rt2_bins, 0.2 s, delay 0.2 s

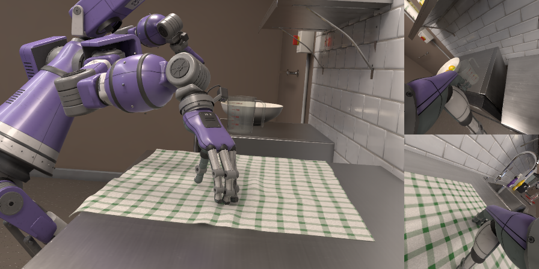R -45 -789 926, 0 3 -100, -20 -98 -3, 96, tips 15 -12 123, 21 106 124, 4 107 125, -13 107 122. L 475 -95 1074, 0 0 -100, -100 0 0, 96, tips 15 12 123, 21 -106 124, 4 -106 125, -13 -107 122. Camera -613 -1390 1144, 66 74 -15, 75 -66 6

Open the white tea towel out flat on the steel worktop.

0 125 123 129 128 128 128 0 128 128 128 128 128 128 128 128 128 128 128 128 128 128 128 128 128 128 0 128 128 128 128 128 128 128 128 128 128 128 128
